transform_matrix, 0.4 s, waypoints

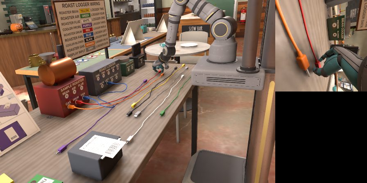R 469 -173 13, 0 -57 -82, 100 0 -1, 14, tips 13 20 104, 13 59 105, 5 36 62. Base. Camera -43 1157 448, 43 -82 -37, -90 -43 -8
matrix: -0.003 1.000 -0.004 0.469 0.821 0.000 -0.571 -0.173 -0.571 -0.005 -0.821 0.013; gripper: 0.014; thumb: 0.013 0.020 0.104; index: 0.013 0.059 0.105; middle: 0.005 0.036 0.062
base: 0.000 0.000 0.000

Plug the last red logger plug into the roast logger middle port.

matrix: -0.003 1.000 -0.004 0.469 0.821 0.000 -0.571 -0.173 -0.571 -0.005 -0.821 0.011; gripper: 0.007; thumb: 0.013 0.024 0.104; index: 0.013 0.052 0.105
